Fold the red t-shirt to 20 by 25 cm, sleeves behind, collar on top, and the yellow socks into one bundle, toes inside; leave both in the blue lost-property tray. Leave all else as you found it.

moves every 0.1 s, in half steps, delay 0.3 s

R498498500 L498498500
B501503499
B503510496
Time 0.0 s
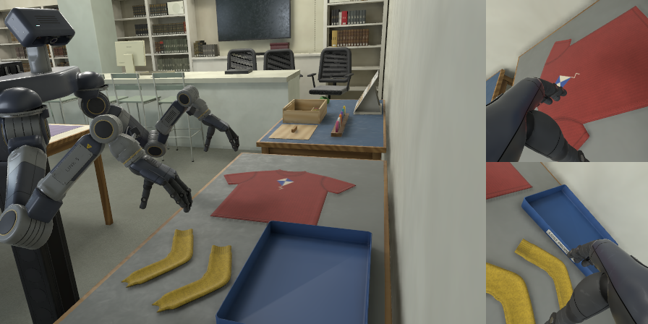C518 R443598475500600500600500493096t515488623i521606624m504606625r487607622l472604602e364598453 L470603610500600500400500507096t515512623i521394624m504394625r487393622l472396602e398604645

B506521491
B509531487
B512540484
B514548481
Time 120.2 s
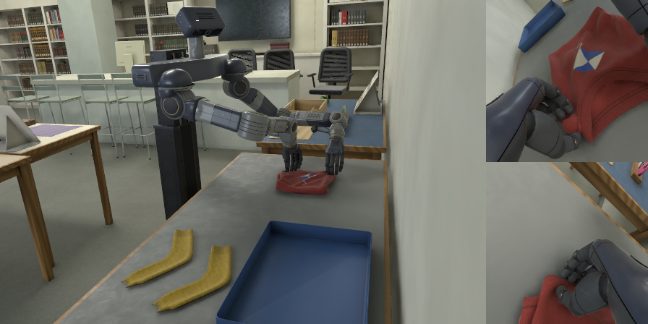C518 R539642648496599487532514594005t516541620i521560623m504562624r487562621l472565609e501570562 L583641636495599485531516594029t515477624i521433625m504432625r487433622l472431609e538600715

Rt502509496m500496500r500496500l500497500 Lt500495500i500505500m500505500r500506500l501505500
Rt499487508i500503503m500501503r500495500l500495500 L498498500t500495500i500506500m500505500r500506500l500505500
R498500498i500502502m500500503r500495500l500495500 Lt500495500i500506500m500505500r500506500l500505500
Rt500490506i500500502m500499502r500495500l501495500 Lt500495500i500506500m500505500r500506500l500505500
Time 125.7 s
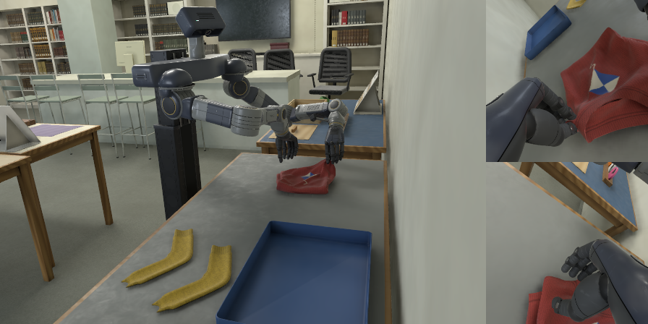C518 R533626643498600495547505588040t515520625i521574626m504574625r488575622l472576609e495562550 L580626629496599487531514594000t514461625i521448626m502451626r487453622l472451609e542596713

R470482465502530498500 L489470476504500497500
R472486465502532498500 L489470476504500497500
R472488463502532500500 L491470475
R474490463502530500500e470498476 L489472476504500499500
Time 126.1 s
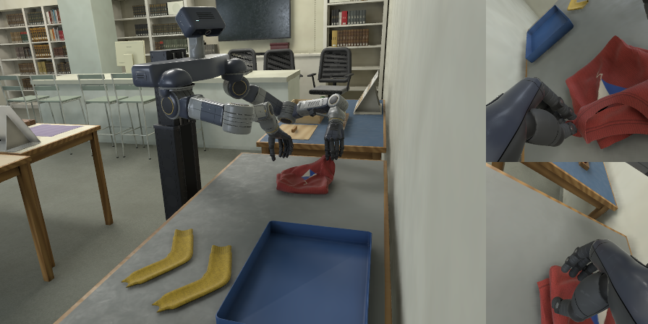C518 R526621636499600498567502574040t515520625i521574626m504574625r488575622l472576609e489558542 L579620624496599490532510594000t514461625i521448626m502451626r487453622l472451609e546591711

R476492462502530500500 L489472476504500499500
R478492462500532500500 L489472476504500499500
R480494461500532500500 L489470476504500497500
R480496461498530500500 L489470476505500497500
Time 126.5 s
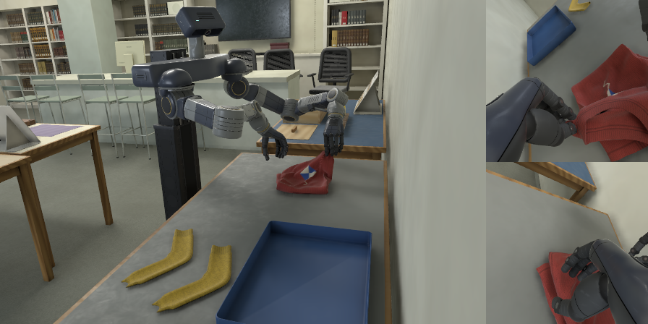C518 R521618628500600500582500557040t515520625i521574626m504574625r488575622l472576609e482559536 L577614619498600493532507595000t514461625i521448626m502451625r487453622l472451609e550587707

R479496459498530500500 L491470475
R479494459500530500500 L491472475504500499500
R479496457500532500500e474500485 L489472476506500499500e516468476
R479496457498532500500 L489472476
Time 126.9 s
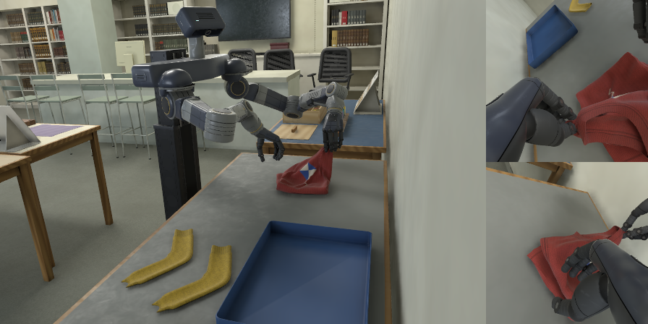C518 R517617619500600500594500535040t515520625i521574626m504574625r488575622l472576609e476561532 L575608613499600497532504595000t514461625i521448626m502451625r487453622l472451609e553583703

R479496459498530500500 L489470478504500497500
R481496459500530500500 L489470478505500497500
R481498457500532500500 L491470475
R478498455498532500500e475500487 L491470475504500499500
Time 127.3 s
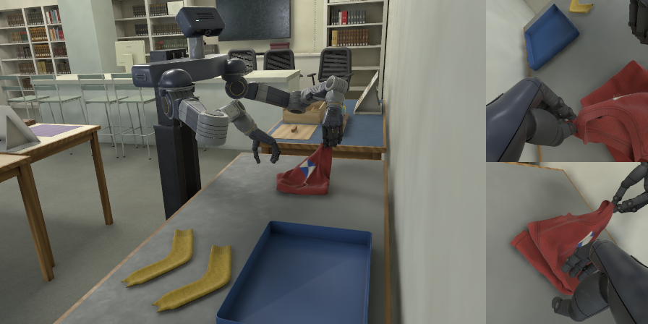C518 R513616610500600500599500512040t515520625i521574626m504574625r488575622l472576609e470562529 L573602608500600500532500595000t514461625i521448626m502451625r487453622l472451609e556577698

R481498457498530500500e475496487 L489472478506500499500
R484498461498526500500e473498487 L490474480
R485500466500524500500e473502489 L492476483504500497500
R488500474500518500500 L494482489
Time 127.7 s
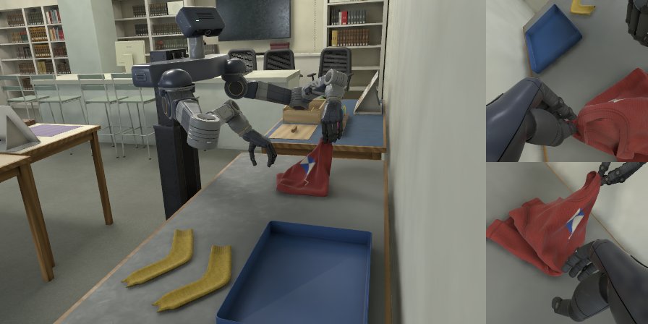C518 R509616600500600500599500488040t515520625i521574626m504574625r488575622l472576609e464563526 L572596603501600504532496595000t514461625i521448626m502451625r487453622l472451609e558571692

R492498483498512500500 L494488493
R496498493498506500500 L497494496
L498496500500500500500
hold
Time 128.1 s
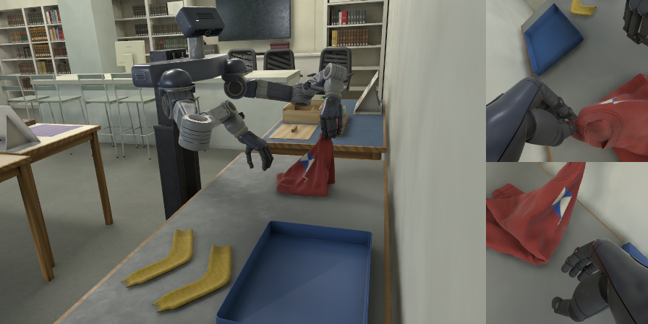C518 R506616592501600500596500471040t515520625i521574626m504574625r488575622l472576609e458563524 L570591599502600507532493595000t514461625i521448626m502451625r487453622l472451609e559567687

L498498500
hold
hold
R498500502
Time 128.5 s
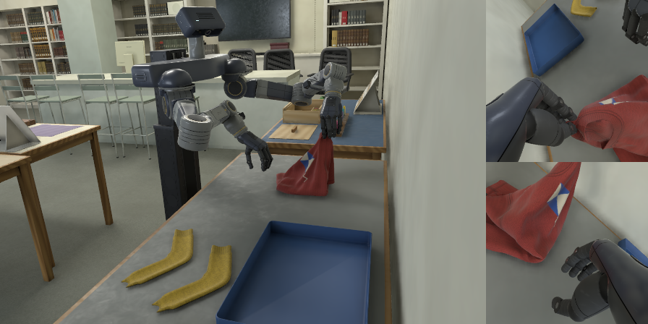C518 R506615591500600500595500468040t515520625i521574626m504574625r488575622l472576609e458563524 L570590598502600507532493595000t514461625i521448626m502451625r487453622l472451609e559566687

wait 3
B501496500
B502486500
B505472500
L494500493502500500500 B507458500
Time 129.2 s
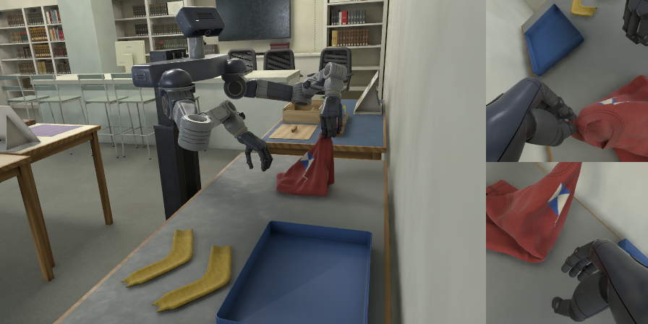C518 R505616591500600500595500468040t515520625i521574626m504574625r488575622l472576609e459563524 L570590598502600507532493595000t514461625i521448626m502451625r487453622l472451609e559566687

B509449500
B509444500
B509445500
B508451500
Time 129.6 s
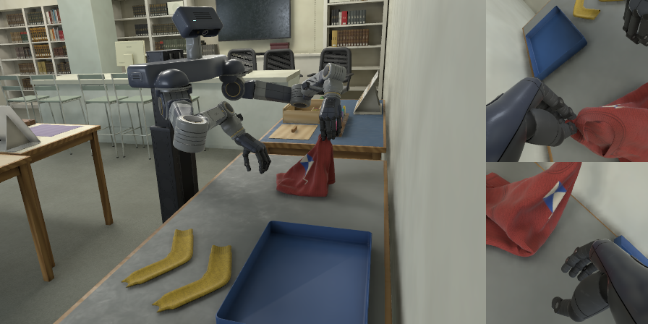C518 R502615582500600499595500468040t515520625i521574626m504574625r488575622l472576609e455563513 L567591589502600506532493595000t514461625i521448626m502451625r487453622l472451609e556566676

B507461500
B504474500
L502498508 B502488500
hold
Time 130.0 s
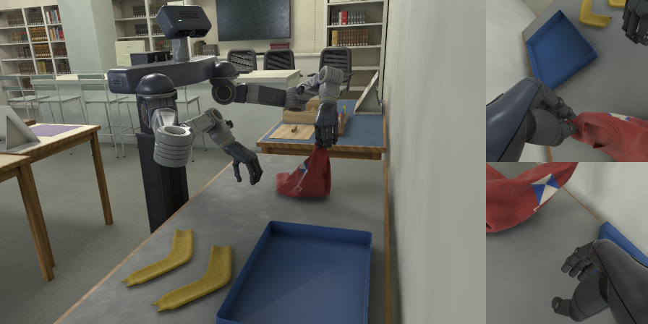C518 R494616557500600500595500468040t515520625i521574626m504574625r488575622l472576609e447563491 L559591564502600508532492594000t514461625i521448626m502451625r487453622l472451609e548566653

hold
hold
hold
R497500496
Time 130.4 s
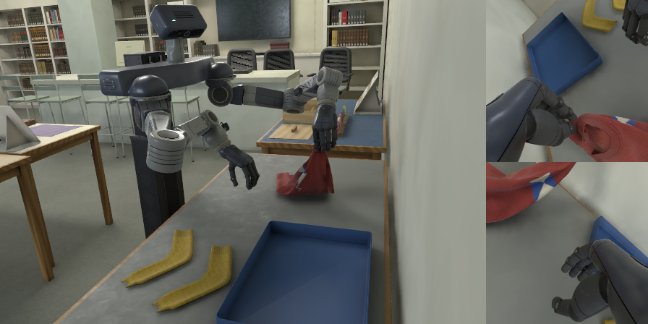C518 R492616551500600500595500468040t515520625i521574626m504574625r488575622l472576609e446563484 L556590558502600507532492594000t514461625i521448626m502451625r487453622l472451609e546566647

hold
hold
hold
L498502498
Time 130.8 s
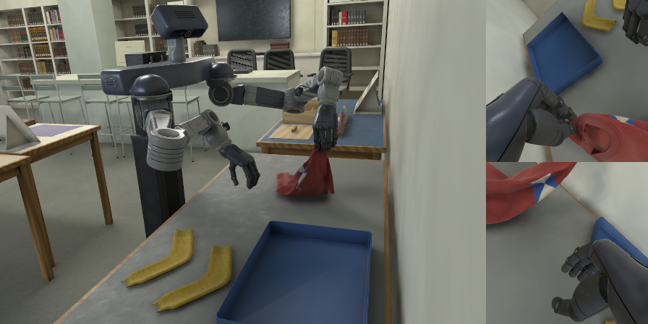C518 R492616551500600500595500468040t515520625i521574626m504574625r488575622l472576609e445563484 L557591558502600507532492595000t514461625i521448626m502451625r487453622l472451609e546566647

L494508491502500500500
L491514486506500499500
L490520482505500497500
L489524476505500497500
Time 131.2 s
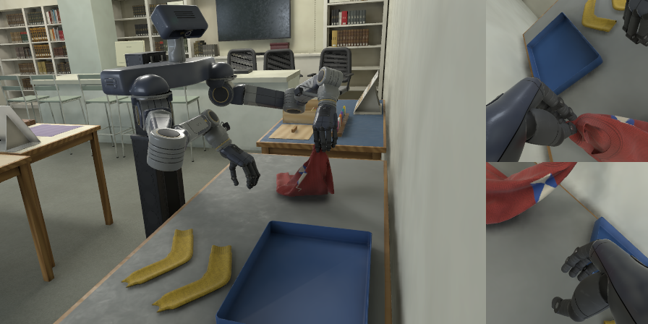C518 R492616551500600500595500468040t515520625i521574626m504574625r488575622l472576609e445563484 L557591558502600507532493595000t514461625i521448626m502451625r487453622l472451609e546566646

L488526474507500496500
L486528474507500496500
L488528474507500496500
L488528474507500496500
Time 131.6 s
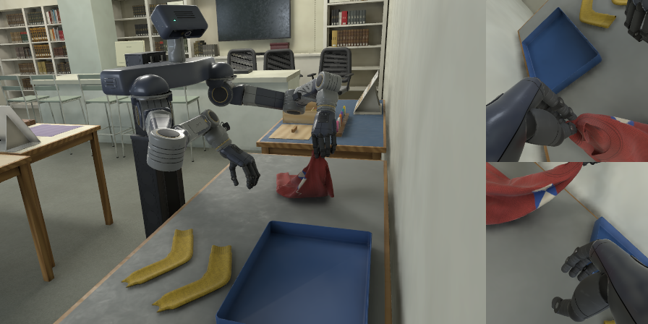C518 R492616551500600500595500468040t515520625i521574626m504574625r488575622l472576609e445563484 L555595554504599511532488594000t514461625i521448626m502451625r487453622l472451609e546567642

L486528474507500496500
L486528474508500498500
L488530474508500498500m503510495
L488530474507500496500e491496467
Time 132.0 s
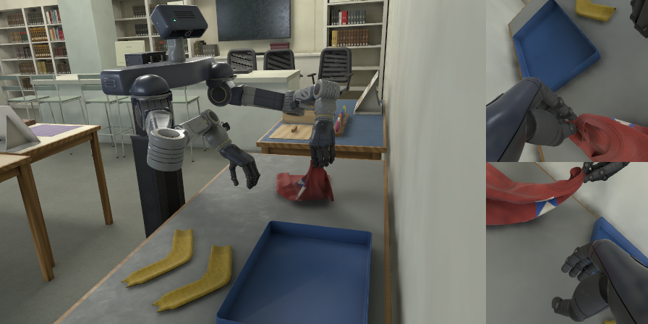C518 R492616551500600500595500468040t515520625i521574626m504574625r488575622l472576609e445563484 L553602548506598517531481593000t514461625i521448626m502451625r487453622l472451609e545567635

L489530476507500496500
L489528476507500496500
L487530476507500496500
L487530476507500496500
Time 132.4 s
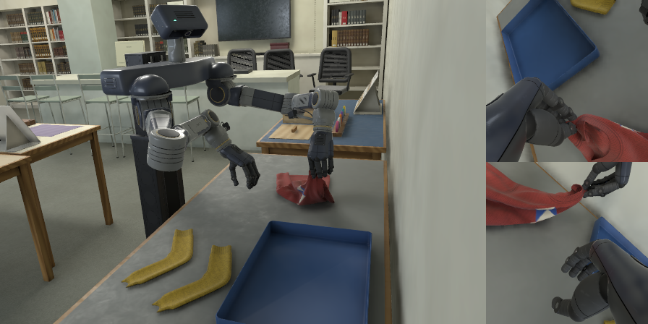C518 R492616551500600500595500468040t515520625i521574626m504574625r488575622l472576609e445563484 L551608542508597524531475592000t514461625i521448626m502451625r487453622l472451609e543567627

L489530476507500496500
L489530476507500496500
L489530478507500496500
L489530478509500496500
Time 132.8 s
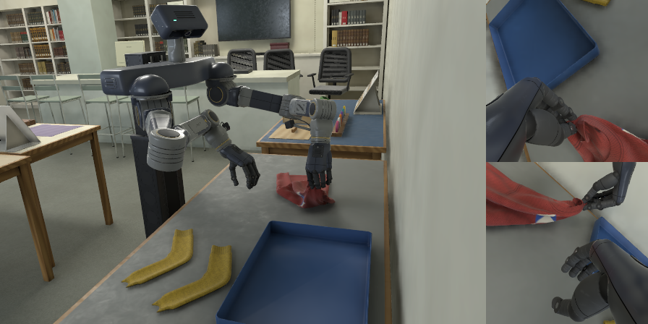C518 R492616551500600500595500468040t515520625i521574626m504574625r488575622l472576609e445563484 L549615537510595530530469590000t514461625i521448626m502451625r487453622l472451609e540567619

L489532478509500496500
L489532478507500496500
L489530478507500496500
L490528480507500496500
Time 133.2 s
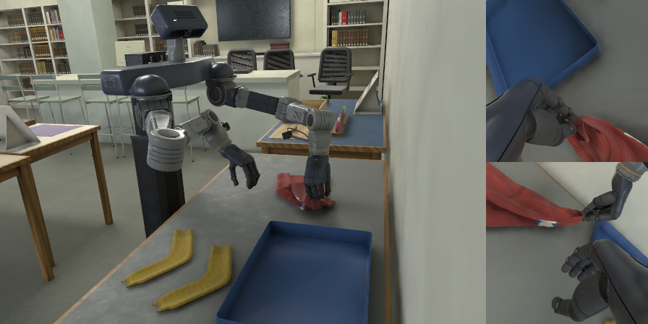C518 R492616551500600500595500468040t515520625i521574626m504574625r488575622l472576609e445563484 L547622532512592536530462588000t514461625i521448626m502452625r487453622l472451609e535568610

L492524483505500497500
L494518489504500497500
L495512495
L498506498
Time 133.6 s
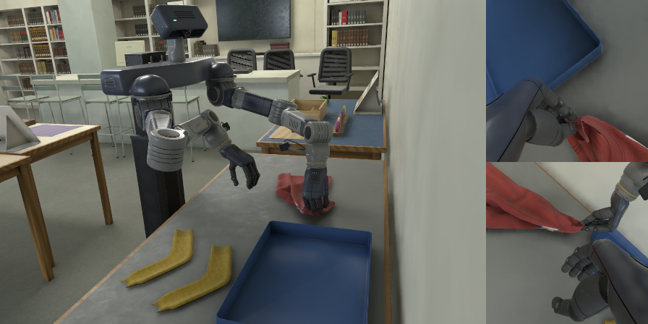C518 R492616551500600500595500468040t515520625i521574626m504574625r488575622l472576609e445563484 L545629526514590542529456585000t514461625i521448626m502452625r487453622l472451609e528568600

L498500502500500500500
hold
hold
L498498502
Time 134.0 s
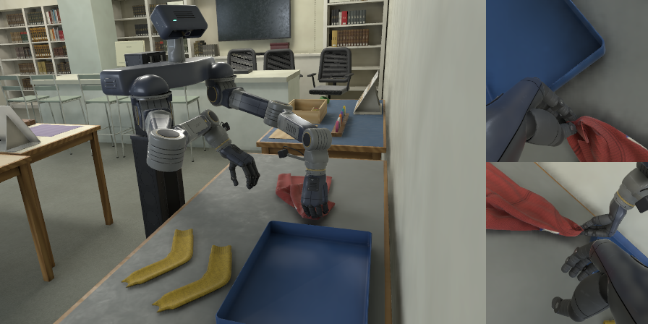C518 R492616551500600500595500468040t515520625i521574626m504574625r488575622l472576609e445563484 L544632524515589544528454584000t514461625i521448626m502452625r487453622l472451609e525568596

hold
Lt505468485i498519492m503507496r500498500l500498501
L498500502t502487494i500503498m502495499r500489501l498490501
Lt501511499i500485500m500480500r500479501l499479501
L498500500t500519500i500478500m500476500r500477501l500476500
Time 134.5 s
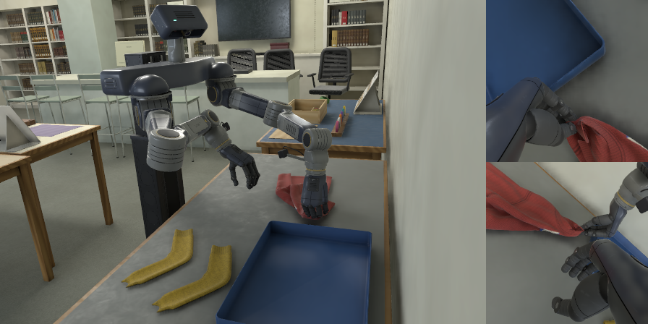C518 R492616551500600500595500468040t515520625i521574626m504574625r488575622l472576609e445563484 L544632524515589544528453584000t514461625i521448626m502452625r487453622l472451609e524568596

L498500500t501523500i499477498m501479500r501486499l501484499
Lt500514500i499487498m501490500r501492498l502493499
L496502503t500504500i499496499r500496499l501496499
hold
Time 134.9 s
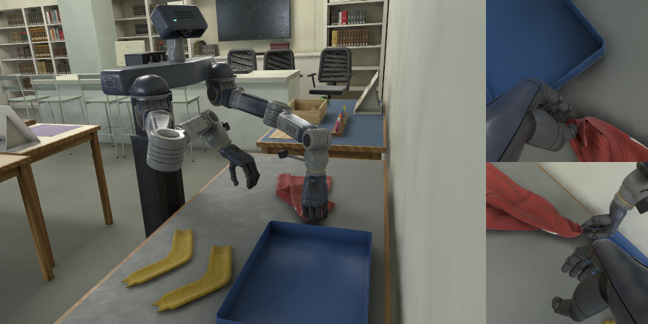C518 R492616551500600500595500468040t515520625i521574626m504574625r488575622l472576609e445563484 L544633524515589544528453584017t515468624i521438627m503435625r487434623l471432611e524568596

L498500502l500498500
Lr500499500
Lm500501500
hold
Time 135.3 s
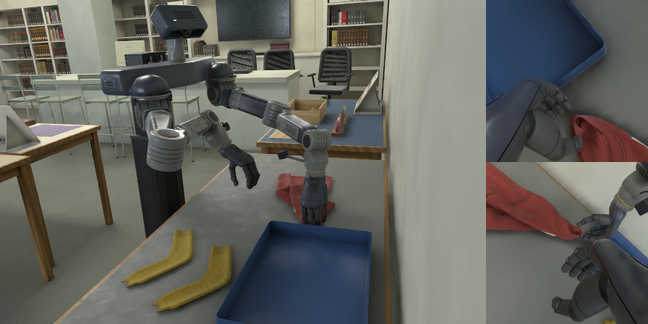C518 R492616551500600500595500468040t515520625i521574626m504574625r488575622l472576609e445563484 L544633524515589544528453584041t515481624i521425625m504425625r488426622l472423609e523569595

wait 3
L499498506
hold
L499500506
hold
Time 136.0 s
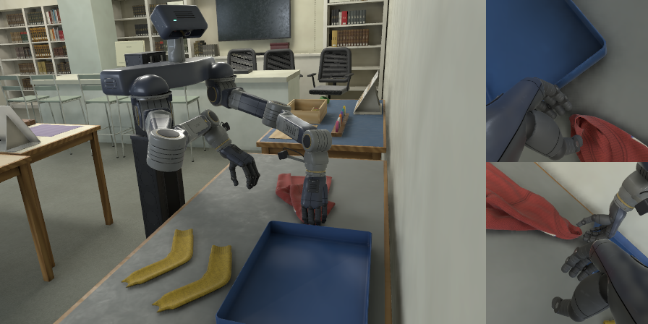C518 R492616551500600500595500468040t515520625i521574626m504574625r488575622l472576609e445563484 L544633523515589544528454584040t515481625i521425625m504426625r487425622l472423609e523568595

hold
L499484504498498500500
L499470504494496499500
L499454506488494500500e536486535
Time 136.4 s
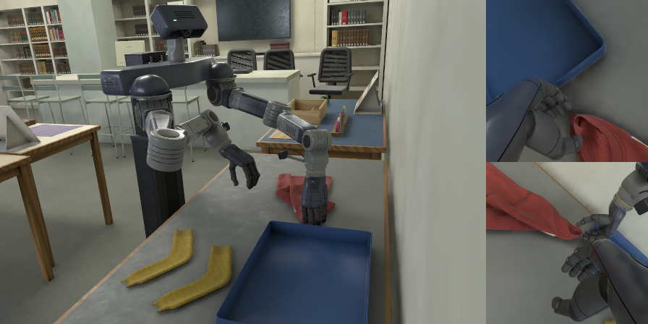C518 R492616551500600500595500468040t515520625i521574626m504574625r488575622l472576609e445563484 L544633524515589544528454584040t515481625i521425625m504426625r487425622l472423609e524569596

L500444510484492501500
L502448512484488501500
L503458514484482501500
L505468523485478499500
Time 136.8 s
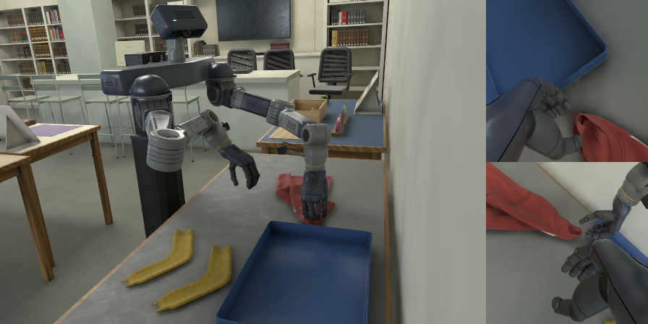C518 R492616551500600500595500468040t515520625i521574626m504574625r488575622l472576609e445563484 L544628524514590540526457587040t515481625i521425625m504426625r487425622l472423609e528567600

L507478535487476499500
L510484549487474499500
L515484560489474498500
L517484570489474498500e527504582
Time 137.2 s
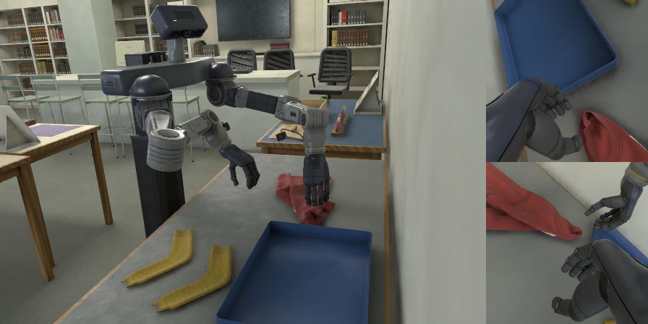C518 R492616551500600500595500468040t515520625i521574626m504574625r488575622l472576609e445563484 L545618527510595530515468594040t515481625i521425625m504426625r487425622l472423609e537566612

L518486576489474498500
L519488582489474498500
L520492586489474498500
L522492587489474498500e500514596
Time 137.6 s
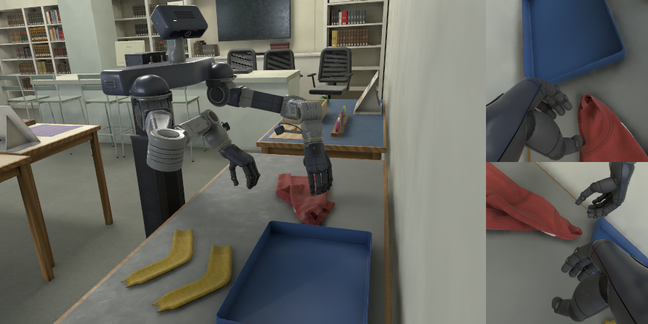C518 R492616551500600500595500468040t515520625i521574626m504574625r488575622l472576609e445563484 L547615536506597524498476597040t515481625i521425625m504426625r487425622l472423609e543569629

L522494587491474498500e493512593
L524494585491474498500e486516589
L523496581490474500500e479520586
L522498575492474500500
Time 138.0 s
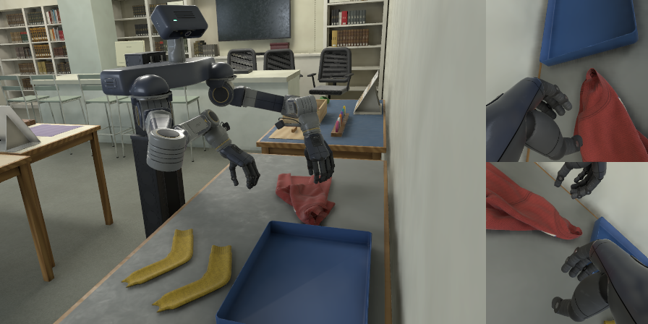C518 R492616551500600500595500468040t515520625i521574626m504574625r488575622l472576609e445563484 L552613554504599516478485596040t515481625i521425625m504426625r487425622l472423609e545572651

L521500571494472499500
L520502567496470499500
L520502565498470498500
L520502565498470500500e475508546
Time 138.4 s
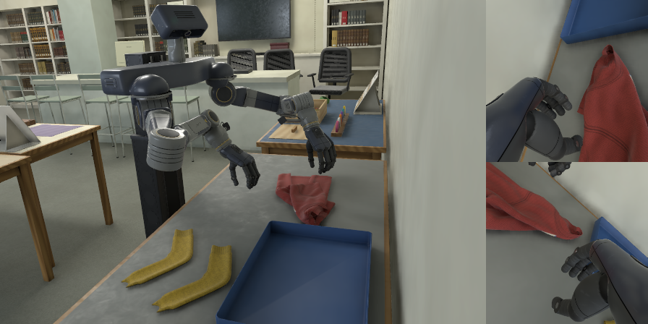C518 R492616551500600500595500468040t515520625i521574626m504574625r488575622l472576609e445563484 L557612574502600508456494590040t515481625i521425625m504426625r487425622l472423609e540576670

L522504565498468500500e473506546
L522508565498468498500e470510543
L520508565498470498500
L520510565498470500500
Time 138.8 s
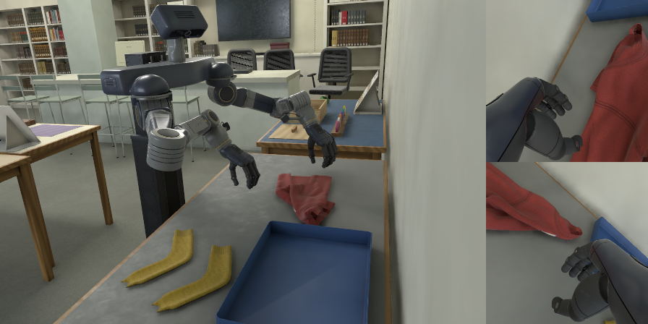C518 R492616551500600500595500468040t515520625i521574626m504574625r488575622l472576609e445563484 L562613588501600506437496578040t515481625i521425625m504426625r487425622l472423609e534580682

L520510565498470500500
L520512565498470500500
L520514565496470499500e461514530
L518514559496472499500e465510528
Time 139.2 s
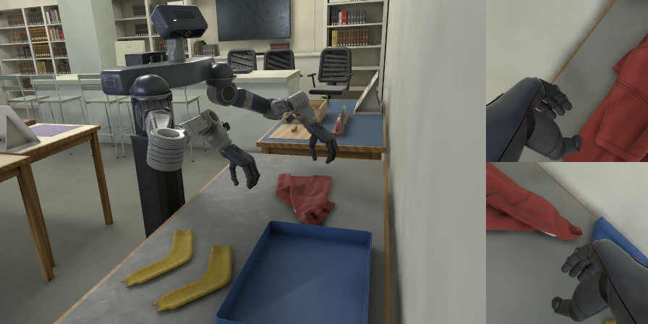C518 R492616552500600500595500468040t515520625i521574626m504574625r488575622l472576609e445563484 L567615602501600503420498560040t515481625i521425625m504426625r487425622l472423609e526583691

L514512550498476500500
L510510537500482500500
L508506527500488500500
L503502514500494500500
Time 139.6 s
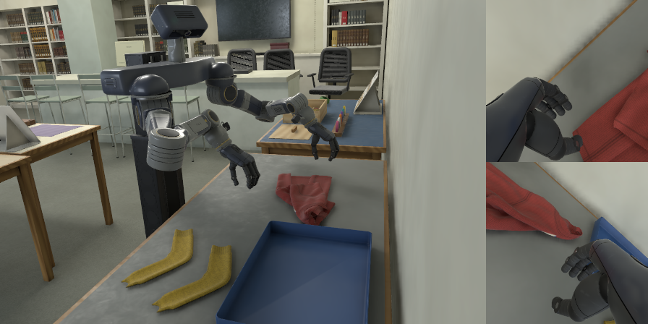C518 R492616552500600500595500468040t515520625i521574626m504574625r488575622l472576609e445563484 L572618616500600500409500541040t515481625i521425625m504426625r487425622l472423609e518586698

hold
hold
hold
hold
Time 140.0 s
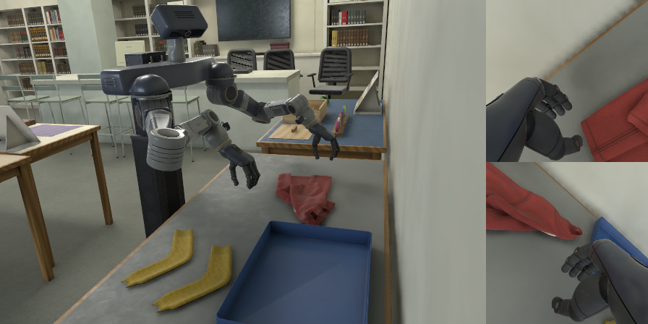C518 R492616552500600500595500468040t515520625i521574626m504574625r488575622l472576609e445563484 L574620622500600500405500532040t515481625i521425625m504426625r487425622l472423609e514588700

L498498498
L499498496
hold
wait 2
R508500498
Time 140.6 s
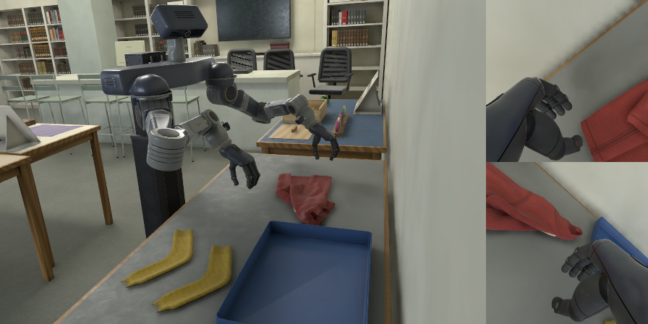C518 R492616552500600499595500468040t515520625i521574626m504574625r488575622l472576609e445563484 L574620622500600500405500532040t515481625i521425625m504426625r487425622l472423609e515588699

R519500494
R533500491
R545502489
R552504487e511494504
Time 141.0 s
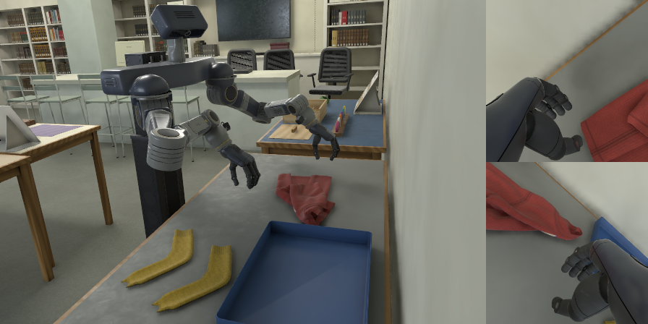C518 R492616551500600500595500468040t515520625i521574626m504574625r488575622l472576609e445563484 L574620622500600500405500532040t515481625i521425625m504426625r487425622l472423609e515588699

R561502487e515494503
R564502485e518496507
R564502485e518502507
R564502485e520502508
